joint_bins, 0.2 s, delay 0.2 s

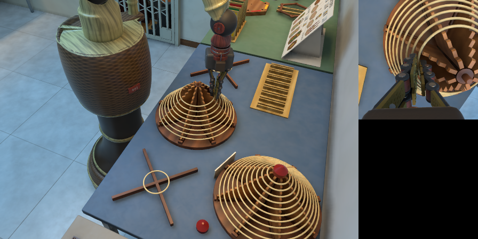R joints -20 15 37 99 -1 29 63, 502 169 142, 0 -1 -100, -67 -74 1, 3. Torso joints 290. Base. Camera 987 -455 825, -50 46 -73, 67 74 0

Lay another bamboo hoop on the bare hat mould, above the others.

128 128 128 128 128 128 128 36 128 128 128 128
